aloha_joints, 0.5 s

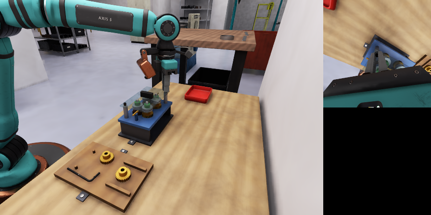R joints -23 16 82 0 82 165, 758 294 142, 0 0 -100, 62 -78 0, 9. Camera 952 -309 412, -29 82 -49, 94 33 0
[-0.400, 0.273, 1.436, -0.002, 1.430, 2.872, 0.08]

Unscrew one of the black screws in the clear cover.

[-0.400, 0.274, 1.432, -0.003, 1.433, 1.686, 0.00]
